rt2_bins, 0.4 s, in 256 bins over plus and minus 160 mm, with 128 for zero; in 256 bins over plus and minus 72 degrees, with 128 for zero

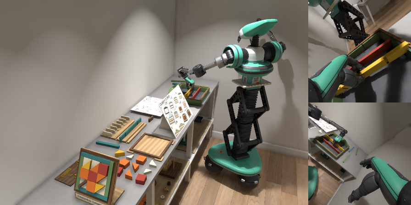R 365 -177 527, -1 0 -100, 61 79 -1, 96, tips 15 -12 123, 21 106 124, 4 106 125, -13 107 122, -28 104 102. L 402 378 66, -1 -1 -100, 69 72 -2, 7, tips 16 -36 125, 24 -58 125, 7 -58 125, -10 -43 56, -22 -42 51. Base. Camera -1769 1502 1089, 85 -29 -43, -32 -95 0

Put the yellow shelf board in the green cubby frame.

0 128 128 128 128 128 128 0 128 128 128 128 128 128 128 128 128 128 128 128 128 128 128 129 127 124 127 127 128 255 128 128 128 128 128 128 128 128 128 128 128 128 128 128 128 128 128 128
